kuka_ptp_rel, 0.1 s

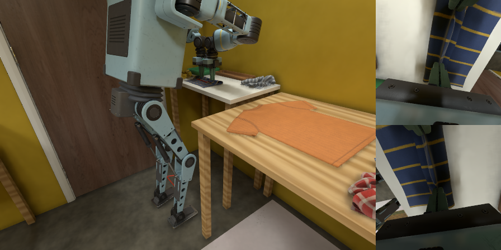R joints 85 10 -96 90 69 -81 0, 407 17 834, 0 0 -100, 99 -12 0, 2. L joints 107 27 -124 103 83 -57 -20, 424 136 834, 0 0 -100, -99 12 0, 2. Torso joints 481. Base. Camera -471 -869 1127, 54 72 -44, 78 -62 -6

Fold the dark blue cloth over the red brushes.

R: PTP_REL {A1 -0.15, A2 0.08, A3 -0.09, A4 0.62, A5 -0.24, A6 -0.10, A7 0.56}
R: GRIP(4.3)
L: PTP_REL {A1 0.04, A2 0.22, A3 -0.10, A4 0.75, A5 -0.49, A6 -0.01, A7 0.67}
L: GRIP(4.3)
